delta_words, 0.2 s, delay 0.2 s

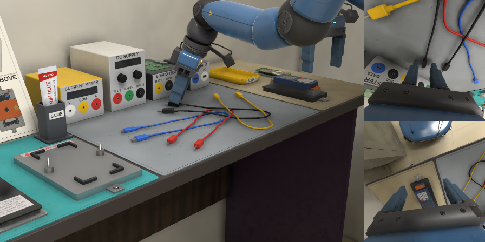R 351 298 1271, 0 100 0, -83 0 -56, 94. L -13 371 1244, -35 94 8, -22 0 -97, 31. Base. Camera 400, 0 33 94, 100 0 0

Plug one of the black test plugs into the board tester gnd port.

R right 0 L down 10 tipaway 0 B500500500
